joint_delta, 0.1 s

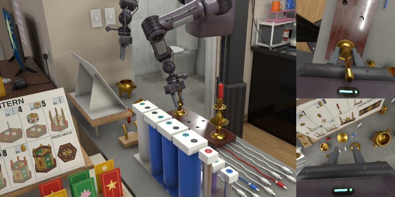R joints 115 23 -122 106 -61 6 -9, 489 -87 332, 17 0 -99, 0 -100 0, 38. L joints 74 -1 -132 99 -67 -9 133, 216 78 85, -18 30 -94, 86 51 0, 33. Torso joints 878. Base. Camera 590 1446 733, -14 -91 -39, -98 17 -5

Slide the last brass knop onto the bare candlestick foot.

R499500499500501499500500 L484503501488499485493517 T501 B500500500
